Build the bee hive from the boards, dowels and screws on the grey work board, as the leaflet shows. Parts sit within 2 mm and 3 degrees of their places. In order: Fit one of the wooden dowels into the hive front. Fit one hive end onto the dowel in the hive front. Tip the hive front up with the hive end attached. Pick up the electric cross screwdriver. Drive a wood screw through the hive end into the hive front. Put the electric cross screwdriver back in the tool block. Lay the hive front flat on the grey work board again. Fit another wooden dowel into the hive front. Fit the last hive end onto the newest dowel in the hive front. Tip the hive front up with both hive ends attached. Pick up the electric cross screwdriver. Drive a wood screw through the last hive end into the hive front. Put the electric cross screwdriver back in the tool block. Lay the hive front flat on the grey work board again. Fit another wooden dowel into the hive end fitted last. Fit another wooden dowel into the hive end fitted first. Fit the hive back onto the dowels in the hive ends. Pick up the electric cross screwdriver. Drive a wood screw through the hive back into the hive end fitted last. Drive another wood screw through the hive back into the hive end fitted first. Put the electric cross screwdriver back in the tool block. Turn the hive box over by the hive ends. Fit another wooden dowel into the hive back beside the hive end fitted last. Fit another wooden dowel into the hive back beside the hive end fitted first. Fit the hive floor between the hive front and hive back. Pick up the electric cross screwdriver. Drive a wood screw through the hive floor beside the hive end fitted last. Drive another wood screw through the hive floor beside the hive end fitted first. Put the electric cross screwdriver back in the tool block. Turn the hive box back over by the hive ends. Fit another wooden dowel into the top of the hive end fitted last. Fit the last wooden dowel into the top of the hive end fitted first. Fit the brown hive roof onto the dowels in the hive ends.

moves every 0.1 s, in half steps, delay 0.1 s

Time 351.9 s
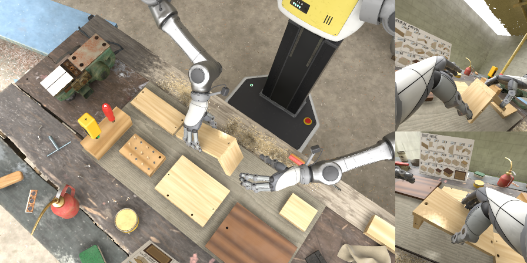C566 R510789369537589473437502422079t511503634i525602636m506594635r490603631e466729481 L548779340424540551562526574104t509510633i525389635m506388635r488387632e682760366

R500518502t501550491r500493501 L489530509521492475500
R500506502t501550491i499471499 L480534517517494480500
R500498502500500498500t501550491 L471534524512494484500
R500496502t501550491 L473522524
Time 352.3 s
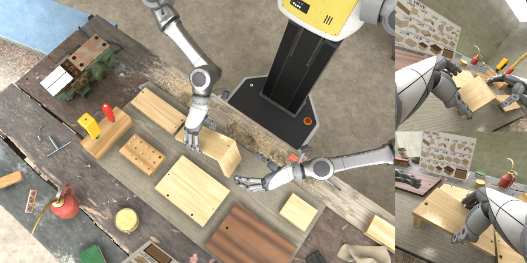C566 R510793369535590473438500422079t511503634i525602636m506594635r490603631e467734481 L544787343428544553561503579104t509510633i525389635m506388635r488387632e680751355

Rt501550491 L482510516499500496500
Rt501550491 L493502509
Rt501550491
Rt501550491
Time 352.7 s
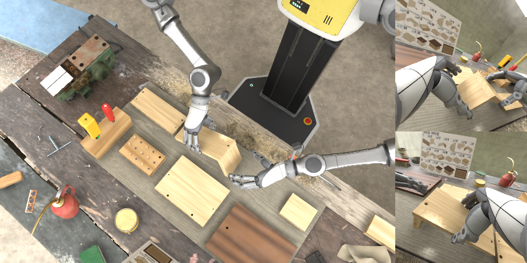C566 R510793369535590473438500422079t511503634i525602636m506594635r490603632e467734481 L541790345429546553560501580104t509510633i525389635m506388635r488387632e676750354

Rt501549491
Rt501549491
Rt501550491
R499496504t501550491 L501498504
R499494504t501550491 L499498504
Rt501549491
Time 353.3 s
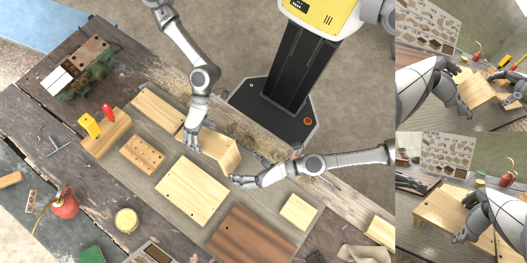C566 R510793369535590473438500422079t511503634i525602636m506594635r490603632e467733481 L541790346429546553560501580104t509510633i525389635m506388635r488387632e676750354

Rt501549491
Rt501549491
Rt501549491
R500504502498500498500t501549491 L497502506500498500500
R501516504497500496500t501549491 L488508514500496502500
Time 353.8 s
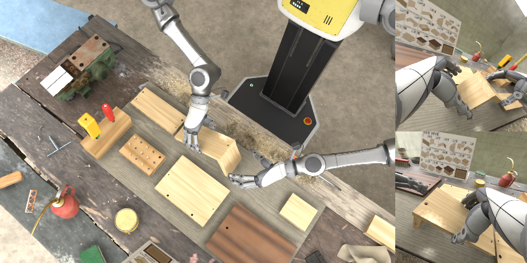C566 R510793369535589472438500422079t511503634i525602636m506594635r490603632e467733481 L540790346429546553560501580104t509510633i525389635m506388635r488387632e676750353

R501520506497502494500t501549491 L480512519
R501520504t501549491 L478512519
R500516502498500498500t501549491e504510499 L478510519
R502512502498500498500t501549491e504508499 L478510519
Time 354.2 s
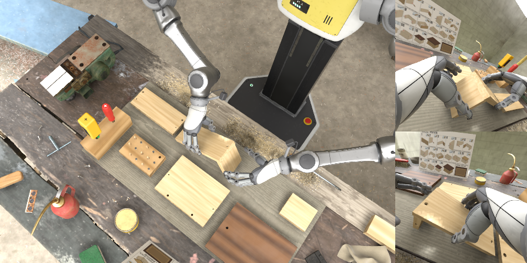C566 R510798369538588471438501422079t511503634i525602636m506594635r490603632e469737483 L535793349428545552559501581104t509510633i525389635m506388635r488387632e671756356

R500506502t501549491e502504500 L482512516
Rt501549491 L484510514
R501500504t501550491 L484510514
Rt501550491 L484508514
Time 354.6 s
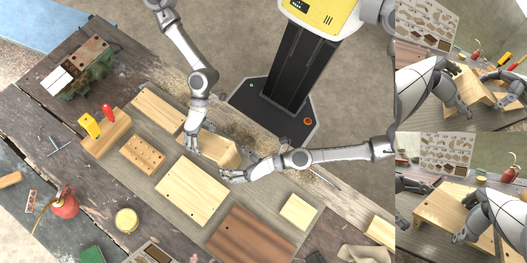C566 R510799369538588470437501422079t511503634i526602636m507594635r490603632e469738483 L531796352428545552559501581104t509510633i525389635m506388635r488387632e668759358

Rt501549491 L489506511
Rt500549491
Rt500549491 L500498502
Rt500549491m499484498
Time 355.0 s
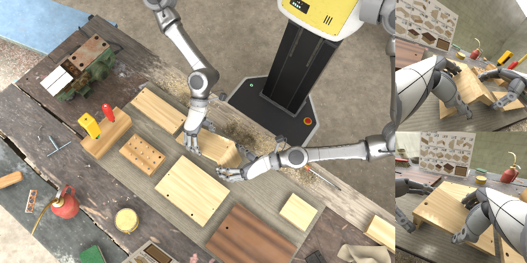C566 R510799370538588470437501422079t511503634i526602636m507594635r490603632e469738483 L530797354428545552559501581104t509510633i525389635m506388635r488387632e666760358

Rt500549491 L500498502
Rt500549491
Rt499531498i499483501m500490499r500496500 Lt501496501i500505501m500502500r500502500
Rt500505500i500497500m500498500r500499500 Lt501493501i500507501m500505500r500504500
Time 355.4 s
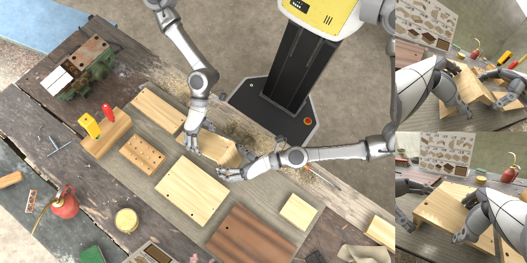C566 R510799370538588470437501422079t511503634i526602636m507594635r490603632e469738483 L530797354428545552559501581104t509510633i525389635m506388635r488387632e666760358

Rt500499500i500501500m500501500r500501500 Lr500504500
Lt501496500i500504500m500505500r500504500
Rt500499500i500501500m500501500r500501500 Lt500497500i500503500m500505500r500505500
Rr500501500 Li500503500m500505500
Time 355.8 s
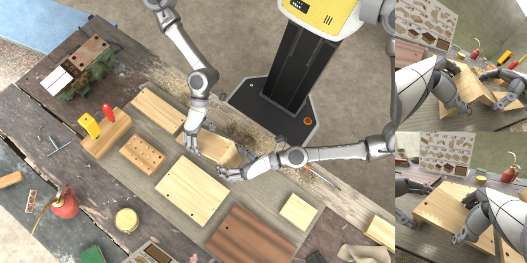C566 R510799370538588470437501422084t510500633i526604635m507595635r490605631e469738483 L530797354428545552559501581091t510503634i525397636m506394635r488392631e666760358

Rt500497500i500503500m500504500r500504500 Lt500501500i500503500m500505500r500505500
Rt499494500i499504501m500511500r500508500 Li500498500m500505500r500505500
Rt499493500i499507500m500513500r499507500 Lm500505500r500505500
Rt499493500m500512500 Lt500485502i500507501m500503500r500504500
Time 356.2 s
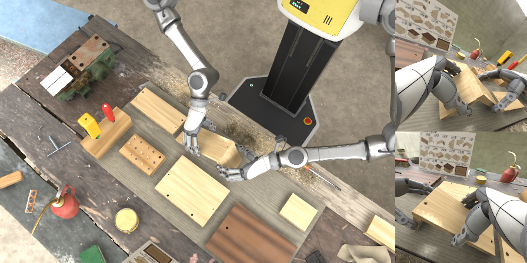C566 R510799370538588470437501422097t509494633i525610636m507605635r490612631e469738484 L530797354428545552559501581090t510504634i525396636m506399635r489399631e666760358

Lt502466500i499519501m500508500
Rt500499500 Lt503449494i499528499m500513499r500507500
R498490502 Lt503450494m500515499r500508500
R489472509 Lt502452494i498527499
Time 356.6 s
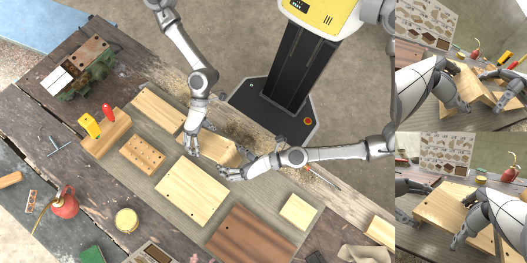C566 R510798370538588470437501422104t509491633i525612635m507612635r489613631e469738484 L530797354428545552559501581083t510499634i525400636m506399635r488399631e666760358

R482454514 Lt502453494m500516499
R478440517 Lt502452494r500509500
R475426511502500502500e471434506 Lt502452494
R471410506503500504500r500499500e469418498 Lt502452494
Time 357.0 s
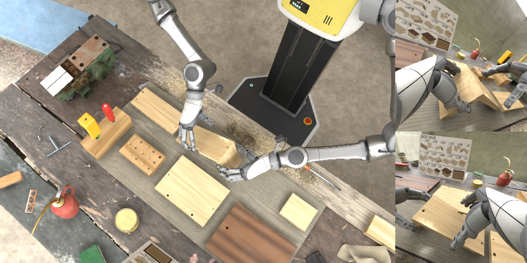C566 R505786372538588470437501422104t509491633i525612635m507612635r489613631e464728487 L530797354428545552559501581083t510499634i525400636m506399635r488399631e666760358

R468402502505500505500 Lt502452494i499527499
R468400502 Lt502452494
R466400502504500503500 Lt502452494
R462402503505500505500e484410500 Lt502452494
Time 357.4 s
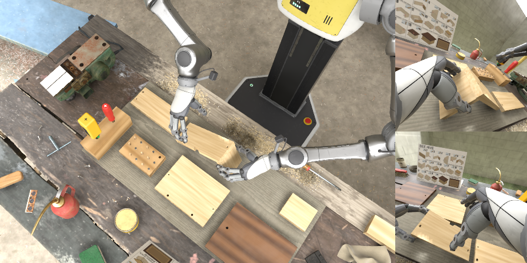C566 R498768373535589472437501422104t509491633i525612635m507612635r489612631e460714487 L530797354428545552559501581083t510499634i525400636m506399635r488399631e666760359

R452412504505500507500e488414504 Lt501452494
R434430503507500509500e493424507 Lt501452494
R416452503508498511500e495436509 Lt501452494
R406474504510500513500 Lt501452494
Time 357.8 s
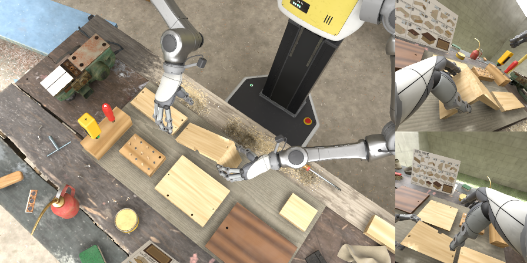C566 R482750373529593477437500422104t509491633i525612635m507612635r489612631e457692490 L530797354428545552559502581083t510499634i525400636m506399635r488399631e666760359

R402490505510500513500 Lt501452494
R400496503510500513500 Lt501452494
R400496505510500513500 Lt501452494r501509501
R402496505508502515500 Lt501452494
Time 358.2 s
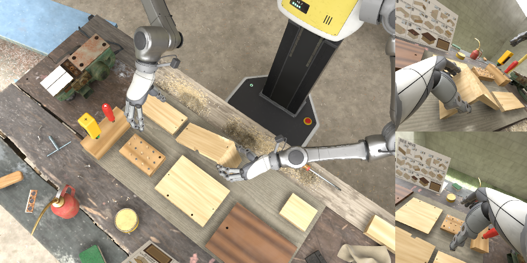C566 R463750374522596484438501422104t509491633i525612635m507612635r489612631e457688491 L530797354428545552559501581083t510499634i525400636m506399635r488399631e666760359

R402498505508502515500 Lt501452494
R402496505510500515500e503484475 Lt501452494r500508500
R402496505510500515500 Lt501452494
R402496503510502515500 Lt501453494
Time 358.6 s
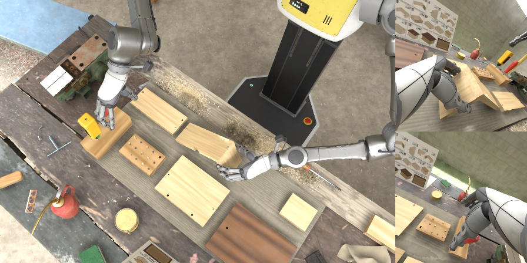C566 R440749375512599491438500422104t509491633i525612635m507612635r489612631e457684489 L530797354428545552559501581083t510499634i525400636m507399635r489399631e666760358

R402498503508502515500 Lt501453494
R402498505508500515500 Lt501453494
R414498505508500513500 Lt501452494
R442498502505502509500 Lt501452494
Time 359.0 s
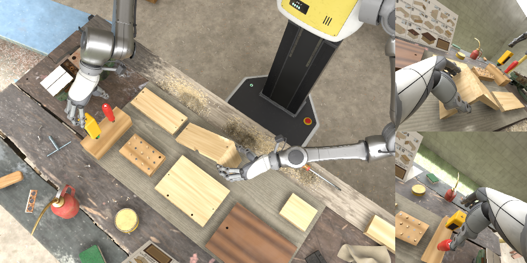C566 R416749376502600498437500422104t509491633i525612635m507612635r489612631e458684482 L530797354428545552559501581083t510499634i525400636m507399635r489399631e666760358

R470496502503502506500e503502475 Lt500452494r500509500
R490496501e502500482 Lt500452494
R500498502501500504500e503498490 Lt500452494
Re501506492 Lt500452494
